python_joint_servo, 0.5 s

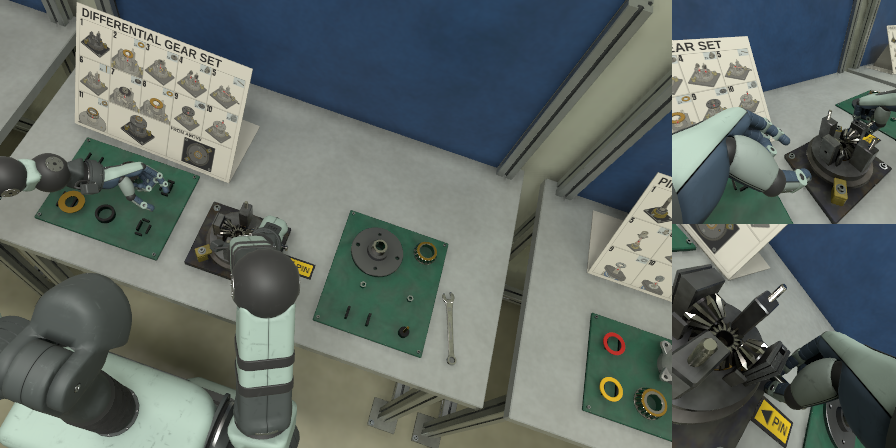R joints 147 -10 25 121 20 10 24, 484 -65 947, 1 2 -100, 100 -2 1, 1, tips 13 29 104, 13 48 105, 6 38 53, -8 36 47. L joints 138 73 44 123 24 -13 -24, 455 165 1044, -13 -73 -67, -98 18 0, 22, tips 12 -15 104, 13 -63 105, 5 -37 62, -8 -34 56. Torso joints 714. Base. Camera 33 -221 2039, 45 2 -89, 31 -94 13
right.servo_j([2.568, -0.182, 0.438, 2.108, 0.350, 0.172, 0.415])
right.gripper.move(0.001)
right.move_thumb(0.013, 0.029, 0.104)
right.move_index(0.013, 0.048, 0.105)
right.move_middle(0.006, 0.038, 0.053)
right.move_ring(-0.008, 0.036, 0.047)
left.servo_j([2.407, 1.280, 0.764, 2.153, 0.427, -0.235, -0.425])
left.gripper.move(0.022)
left.move_thumb(0.012, -0.015, 0.104)
left.move_index(0.013, -0.063, 0.105)
left.move_middle(0.005, -0.037, 0.062)
left.move_ring(-0.008, -0.034, 0.056)
torso.move(0.714)
base.move(0.000, 0.000, 0.000)

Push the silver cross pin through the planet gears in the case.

right.servo_j([2.569, -0.181, 0.438, 2.109, 0.350, 0.171, 0.414])
right.gripper.move(0.008)
right.move_thumb(0.013, 0.023, 0.104)
right.move_index(0.013, 0.055, 0.105)
right.move_middle(0.005, 0.038, 0.054)
right.move_ring(-0.008, 0.035, 0.048)
left.move_thumb(0.013, -0.015, 0.104)
left.move_index(0.013, -0.064, 0.105)
left.move_middle(0.006, -0.037, 0.063)
